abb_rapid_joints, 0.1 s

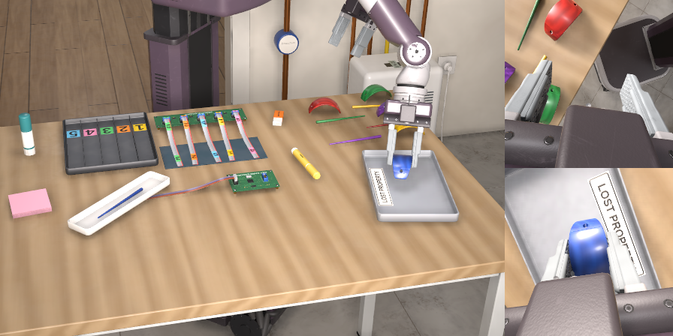R joints 8 86 -7 56 138 -40 -83, 625 -362 59, 14 -45 -88, -96 -29 0, 39. L joints -17 31 36 98 56 36 -154, 343 -9 136, -24 -44 -87, -88 47 0, 78. Torso joints 792. Camera 1037 -1776 879, -41 76 -50, 88 48 1
T_ROB_R: MoveAbsJ [7.6,85.7,-7.1,56.2,138.3,-40.4,-83.4], vmax, fine, tool0;
T_ROB_R: g_MoveTo 39.3;
T_ROB_L: MoveAbsJ [-16.6,30.9,36.0,97.6,56.1,36.0,-153.7], vmax, fine, tool0;
T_ROB_L: g_MoveTo 78.3;
Set_torso [791.6];

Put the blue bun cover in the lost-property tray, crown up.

T_ROB_R: MoveAbsJ [7.6,86.6,-7.0,55.5,138.1,-40.3,-83.1], vmax, fine, tool0;
T_ROB_R: g_MoveTo 29.3;
